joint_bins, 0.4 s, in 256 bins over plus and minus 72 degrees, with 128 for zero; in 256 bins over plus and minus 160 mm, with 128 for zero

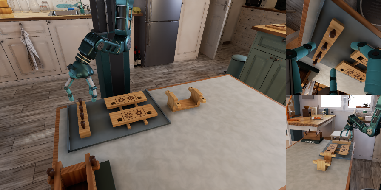R joints 60 7 108 -22 -76 -129, 278 -378 105, 23 -12 -97, 30 95 -4, 99, tips 0 -58 152, 50 29 152, -50 29 152. Torso joints 729. Base. Camera 898 -566 534, -62 53 -57, 64 77 2

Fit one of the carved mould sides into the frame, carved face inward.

133 130 114 130 137 128 171 128 128 128 128 128 128 128 128 128 128 128 128 128
